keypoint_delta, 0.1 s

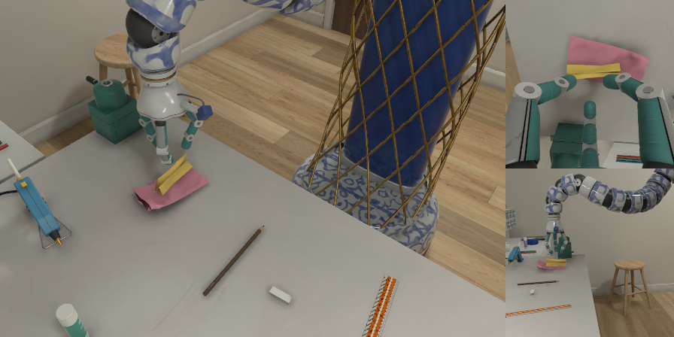R -152 526 603, 0 100 -1, -88 0 -47, 40, tips 0 -28 147, 24 14 146, -24 14 147. Camera 618, 0 69 72, 100 -1 0

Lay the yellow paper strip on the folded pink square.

R500499498499500501500500501t500499499i500500500m500500500
